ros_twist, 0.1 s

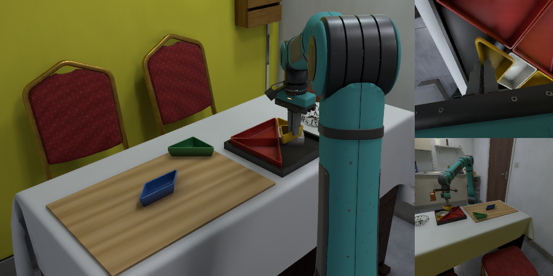R 602 -415 83, 0 0 -100, 100 9 0, 4. Camera -222 442 672, 74 -49 -46, -57 -82 -4

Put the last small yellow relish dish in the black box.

twist: {linear: {x: 0.000, y: 0.001, z: -0.051}, angular: {x: -0.08, y: -0.04, z: 0.00}}
gripper: {position: 0.000}
